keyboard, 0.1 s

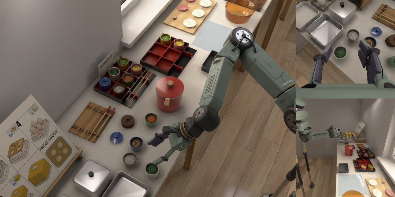R 35 1113 611, -67 74 -11, -16 0 99, 68. Base. Camera 1247, 0 79 61, 100 -1 0

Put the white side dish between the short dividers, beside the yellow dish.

> f12 s5
